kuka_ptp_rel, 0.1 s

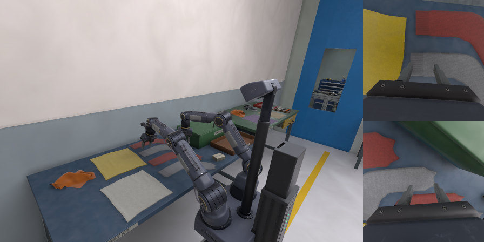R joints -29 49 -35 58 6 80 55, 593 -150 862, 0 0 -100, -80 -60 0, 55. L joints -16 61 -7 34 -18 70 14, 727 114 863, 34 0 -94, 0 -100 0, 55. Torso joints 341. Base. Camera -332 852 1523, 66 -68 -33, -70 -71 6

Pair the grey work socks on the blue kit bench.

R: PTP_REL {A1 0.12, A2 0.19, A3 0.06, A4 0.19, A5 0.05, A6 -0.38, A7 -0.04}
L: PTP_REL {A1 0.09, A2 0.05, A3 -0.01, A4 0.37, A5 -0.01, A6 -0.43, A7 0.05}
